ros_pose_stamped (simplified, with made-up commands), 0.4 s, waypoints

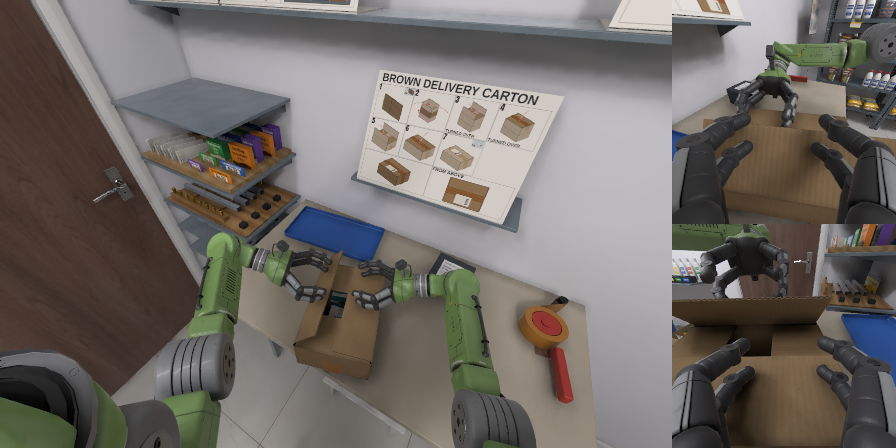R 566 29 141, 6 95 -30, 100 -7 0, 75, tips 18 -45 147, 18 45 147, -18 47 146, -18 -44 146. L 520 129 199, 5 -95 -31, -100 -5 -1, 75, tips 19 46 147, 18 -45 146, -18 -45 147, -18 41 146. Base. Camera 111 17 786, 72 14 -68, 19 -98 0
right_pose: {position: {x: 0.5656, y: 0.0289, z: 0.1406}, orientation: {x: -0.589, y: -0.552, z: -0.431, w: 0.404}}
right_gripper: {position: 0.0747}
right_thumb: {thumb_x: 0.0183, thumb_y: -0.0452, thumb_z: 0.1468}
right_index: {index_x: 0.0184, index_y: 0.0455, index_z: 0.1469}
right_middle: {middle_x: -0.0184, middle_y: 0.0471, middle_z: 0.1462}
right_ring: {ring_x: -0.0184, ring_y: -0.0437, ring_z: 0.1462}
left_pose: {position: {x: 0.5196, y: 0.1292, z: 0.1991}, orientation: {x: 0.585, y: -0.559, z: 0.428, w: 0.404}}
left_gripper: {position: 0.0751}
left_thumb: {thumb_x: 0.0186, thumb_y: 0.0460, thumb_z: 0.1466}
left_index: {index_x: 0.0184, index_y: -0.0452, index_z: 0.1463}
left_middle: {middle_x: -0.0184, middle_y: -0.0449, middle_z: 0.1466}
left_ring: {ring_x: -0.0184, ring_y: 0.0407, ring_z: 0.1462}
base: {forward: 0.0000, left: 0.0000, turn_left: 0.000}

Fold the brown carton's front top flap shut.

right_pose: {position: {x: 0.5663, y: 0.0278, z: 0.1335}, orientation: {x: -0.593, y: -0.551, z: -0.430, w: 0.400}}
right_gripper: {position: 0.0753}
right_thumb: {thumb_x: 0.0183, thumb_y: -0.0458, thumb_z: 0.1467}
right_index: {index_x: 0.0184, index_y: 0.0458, index_z: 0.1469}
right_middle: {middle_x: -0.0184, middle_y: 0.0532, middle_z: 0.1463}
right_ring: {ring_x: -0.0184, ring_y: -0.0374, ring_z: 0.1471}
left_pose: {position: {x: 0.4801, y: 0.1069, z: 0.1509}, orientation: {x: 0.553, y: -0.590, z: 0.404, w: 0.428}}
left_gripper: {position: 0.0750}
left_thumb: {thumb_x: 0.0186, thumb_y: 0.0458, thumb_z: 0.1466}
left_index: {index_x: 0.0184, index_y: -0.0454, index_z: 0.1464}
left_middle: {middle_x: -0.0184, middle_y: -0.0462, middle_z: 0.1466}
left_ring: {ring_x: -0.0184, ring_y: 0.0509, ring_z: 0.1464}
base: {forward: 0.0000, left: -0.0001, turn_left: 0.000}
